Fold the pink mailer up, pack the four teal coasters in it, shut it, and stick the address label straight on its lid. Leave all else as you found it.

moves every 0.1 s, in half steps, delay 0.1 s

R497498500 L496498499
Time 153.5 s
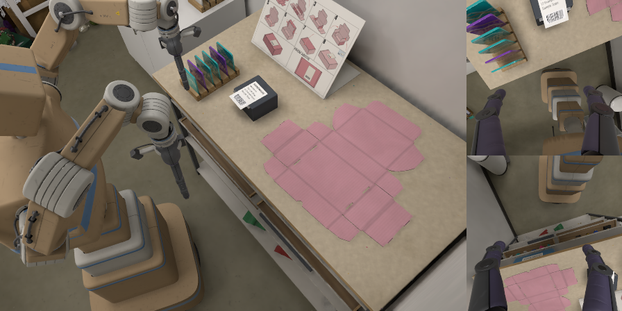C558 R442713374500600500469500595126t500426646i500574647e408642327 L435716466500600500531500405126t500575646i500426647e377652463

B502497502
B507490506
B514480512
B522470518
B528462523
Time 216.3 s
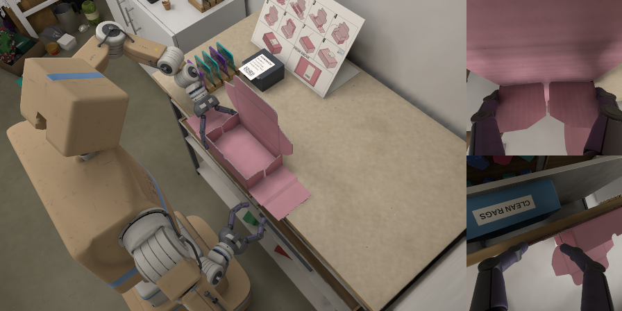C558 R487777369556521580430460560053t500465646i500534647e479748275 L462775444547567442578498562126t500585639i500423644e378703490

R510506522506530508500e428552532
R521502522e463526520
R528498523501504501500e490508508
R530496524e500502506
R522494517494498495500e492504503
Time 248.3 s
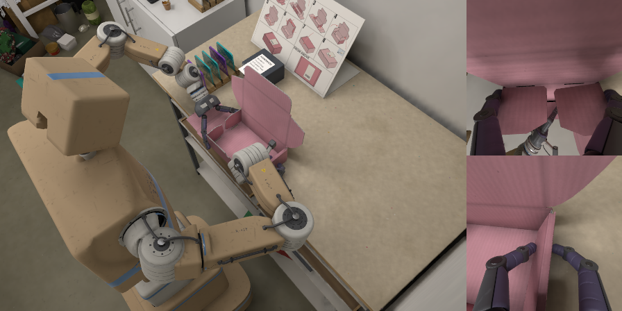C558 R505772411538576553573510433021t500481644i500518644e511712331 L463775445547567442578499563126t500598629i500423645e378703490

R507512517494518486500t500505500i500491499e473476575 Li500484488
R508512515494518486500t500504500i500493499e471478571 Lt500499501i500495496
R505506507495512490500t500507498i500488496e481480548 Lt500497502i500501501
R503502500t500511497i500484494e493484520 Lt500497503i500503502
R501502496t500511496i500483493e499490504 Lt500497503i500503502
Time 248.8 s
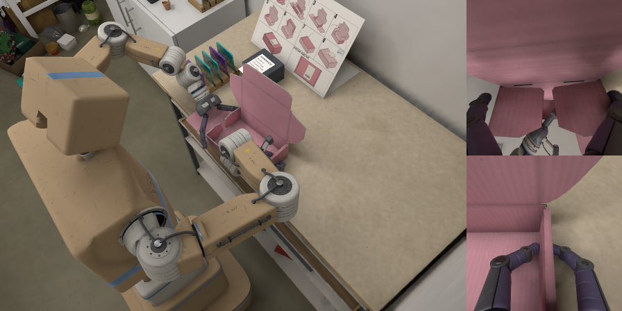C558 R508774414552574544565499424009t500486643i500512644e505705347 L465775445548567443577499564126t500600627i500409635e379703490

R501500493t500511496i500482493e503486500
R501500493t500512495i500480491e501490499 Lt500498503
R501500493t500513495i500479491e504486498 L500498497t500498502
R501500493t500514494i500478490e501490499
R501500493t500515493i500478489e501490499
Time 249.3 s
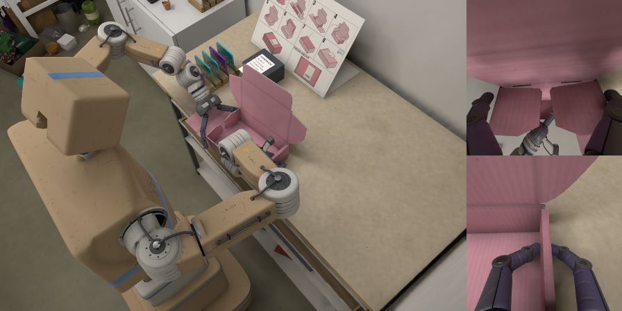C558 R509774414552574544565499424006t500488644i500510644e505701347 L465775445548567443577499564126t500598630i500411637e379703490

Re501494499
Rt500516493i500478489
R498500496t500515494i500479490 Lt500501499
Rt500516493i500476488
Rt500518491i500473485 Lt500499500
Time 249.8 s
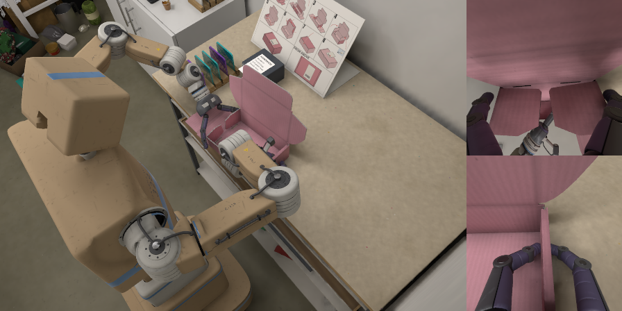C558 R509774413552574543565499424005t500489644i500510644e505700347 L465775445548567443577499564126t500597630i500411637e379703490

Rt500519490i500472484 Lt500496503
Rt500517492i500476487 Lt500494505
Rt500518491i500474486 Lt500494506
Rt500519490i500473484 Lt500494505
Lt500495504
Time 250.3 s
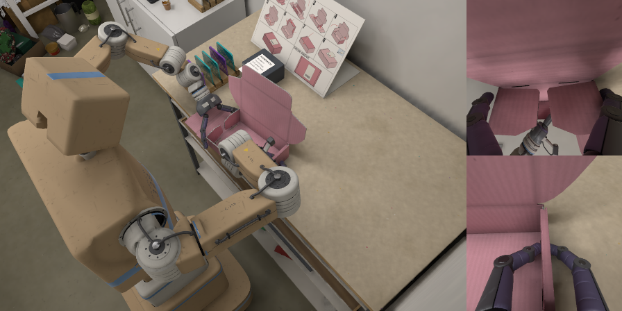C558 R509774413552574543565499424003t500489644i500509644e506700347 L465775445548567443577499564126t500593634i500411637e379703490

R499502499i500472484 Lt500495503
R503504503505498497500 Lt500496503
R508506510510494492500
R511510512511492491500
R509512514511492488500
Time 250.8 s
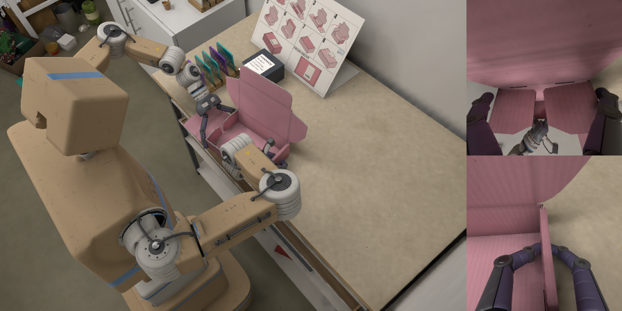C558 R510774415553570548567500426003t500490644i500509644e506701346 L464775445548567443577499564126t500589637i500411637e379703490

R509514514511492488500
R511516512511494491500t500514494i500478489 Lt500499500
R507514507507496495500t500504498i500492497
Rt500498500i500500501
Rt500496501i500502500 Lt500500499
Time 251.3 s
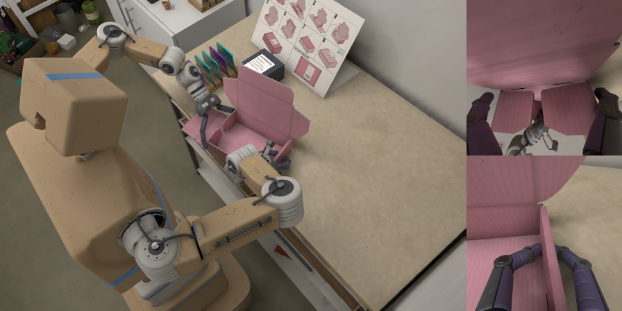C558 R512775418556562555571500429004t500490643i500511645e508703343 L464775445548567443577499564126t500588637i500411637e379704490

Rt500495501i500503500 Lt500501499
Rt500491502i500507500 Lt500502499
Rt500489502i500508501
Rt500488503i500506501
Rt500489503i500503501
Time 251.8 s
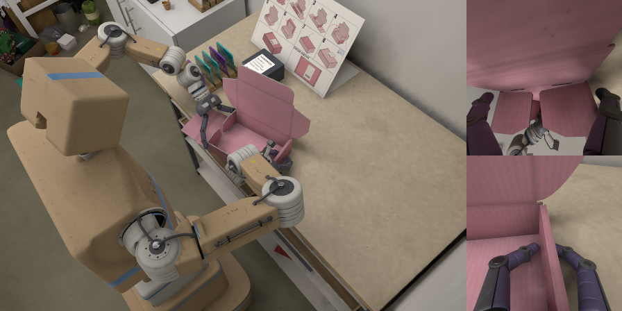C558 R513775418556562555570500429020t500482644i500519645e508703343 L465775445548567443577499563126t500590636i500411637e379703490

R497510497t500490503
R497514497503500497500
R497518497t500491503
R497522497504498498500
hold
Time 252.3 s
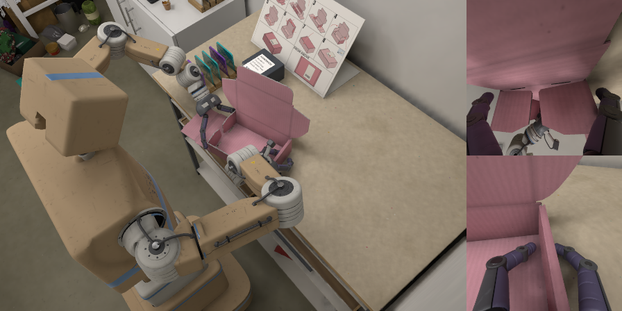C558 R513775418556561555570500429025t500479645i500521646e508703343 L465775445548567443577499564126t500590636i500411637e379703490

Rt500491503
Rt500490503
hold
Rt500490504
hold
Rt500489504
hold
L503498497
